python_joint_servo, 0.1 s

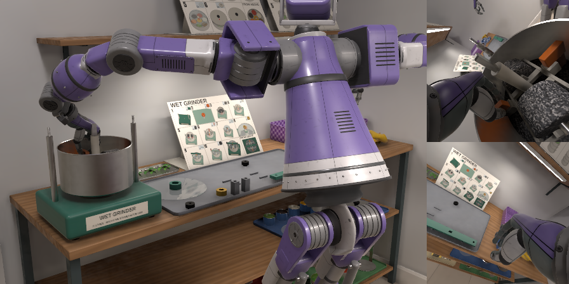R joints 98 106 -81 121 86 -50 9, 378 -424 292, 0 0 -100, 99 15 0, 16, tips 15 31 124, 23 62 126, 7 62 125, -10 40 66. L joints -39 110 5 52 1 69 39, 401 579 194, 27 9 -96, -25 97 2, 12, tips 15 -31 125, 24 -59 126, 6 -58 126, -10 -43 56. Torso joints 480. Base. Camera -1098 742 610, 90 -36 -26, -37 -93 0
right.servo_j([1.715, 1.846, -1.420, 2.110, 1.498, -0.870, 0.159])
right.gripper.move(0.016)
right.move_thumb(0.015, 0.031, 0.124)
right.move_index(0.023, 0.062, 0.126)
right.move_middle(0.007, 0.062, 0.125)
right.move_ring(-0.010, 0.040, 0.066)
left.servo_j([-0.684, 1.919, 0.095, 0.908, 0.011, 1.201, 0.674])
left.gripper.move(0.012)
left.move_thumb(0.015, -0.031, 0.125)
left.move_index(0.024, -0.059, 0.126)
left.move_middle(0.006, -0.058, 0.126)
left.move_ring(-0.010, -0.043, 0.056)
torso.move(0.480)
base.move(0.000, 0.000, 0.000)

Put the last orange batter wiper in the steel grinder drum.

right.servo_j([1.715, 1.846, -1.420, 2.110, 1.499, -0.869, 0.158])
left.servo_j([-0.607, 1.915, 0.054, 0.929, -0.019, 1.206, 0.699])
left.gripper.move(0.015)
left.move_thumb(0.015, -0.030, 0.125)
left.move_index(0.024, -0.062, 0.126)
left.move_middle(0.006, -0.061, 0.126)
